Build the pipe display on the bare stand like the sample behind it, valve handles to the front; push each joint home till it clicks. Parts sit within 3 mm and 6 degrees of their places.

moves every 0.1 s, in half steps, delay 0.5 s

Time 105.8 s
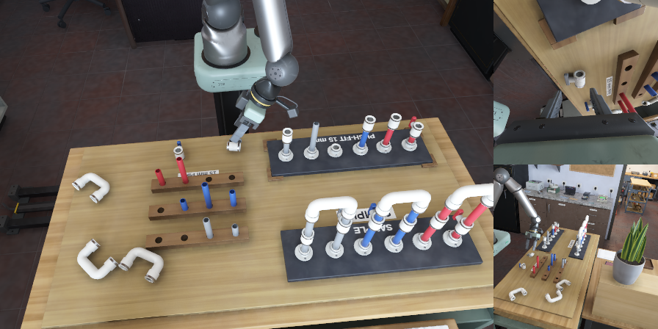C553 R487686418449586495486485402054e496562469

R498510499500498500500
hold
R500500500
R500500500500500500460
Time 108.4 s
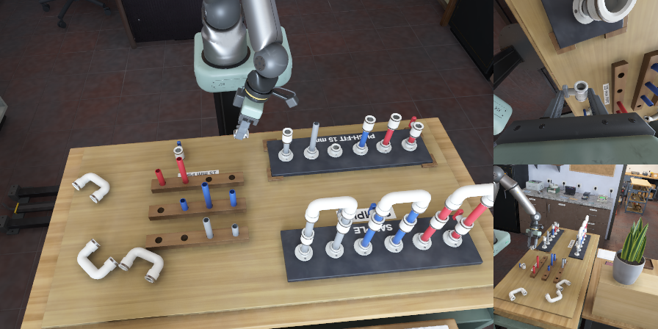C553 R492679415473596498488495401045e486557477

R535454494507494463500
R537452495504494463500
R539452496502492462500
R540458494502492462500
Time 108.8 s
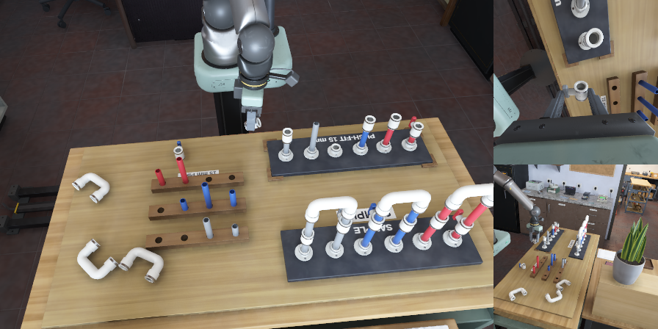C553 R500668414500600502494502400045e481555483

R542466494504494463500
R549476493504494463500
R555484491502494462500
R559492489500494463500
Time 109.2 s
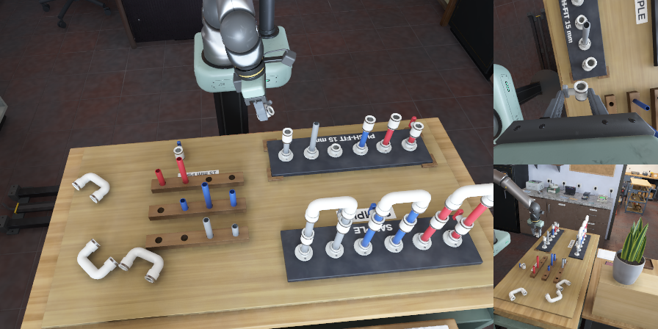C553 R508658413527596506500506400045e478554486

R559494489500494463500
R557498492500496463500
R550506491500496463500
R543516492500496466500
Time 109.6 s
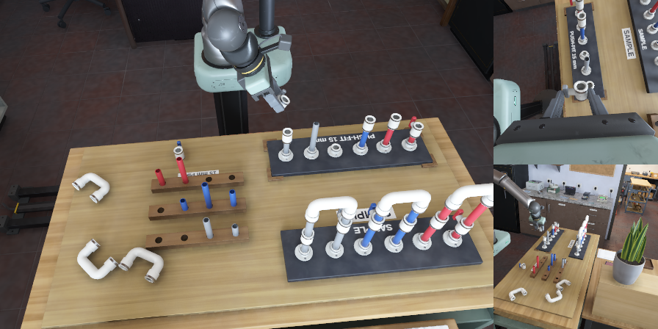C553 R518651412552585510508507401045e477555482

R533526493500496470500
R522532498500498479500
R512534500501500487500
R504526500
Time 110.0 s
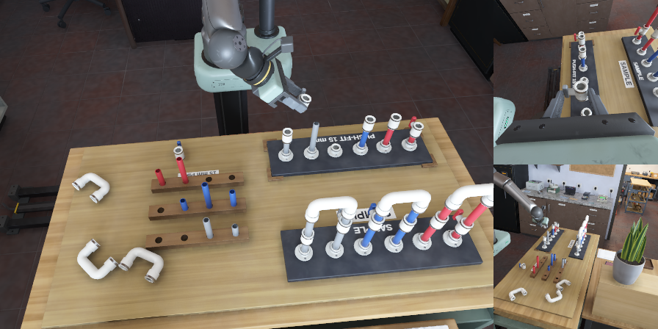C553 R531650409573567512513503401045e475559473

R500516500
R500508500
hold
hold
